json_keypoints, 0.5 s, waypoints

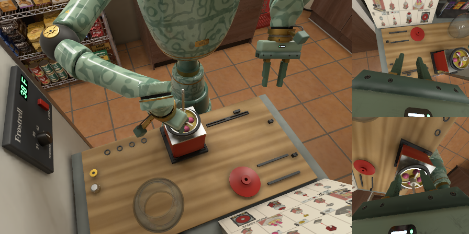R 449 -230 210, -13 21 -97, -82 -57 -1, 49. L 461 89 291, 52 -22 -83, -38 -92 1, 34. Base. Camera 787 -321 792, -53 16 -84, 34 94 -4
{"right": {"points": [465.4, -254.2, 326.6, 477.6, -210.0, 210.5, 421.2, -249.1, 210.0]}, "left": {"points": [399.1, 115.3, 390.3, 451.0, 64.1, 291.4, 471.6, 113.6, 291.0]}, "base": [0.0, 0.0, 0.000]}

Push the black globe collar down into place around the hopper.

{"right": {"points": [500.1, -211.7, 323.5, 483.8, -169.2, 207.3, 462.6, -234.4, 206.7]}, "left": {"points": [398.9, 115.5, 390.4, 450.8, 64.1, 291.5, 471.3, 113.7, 291.1]}}
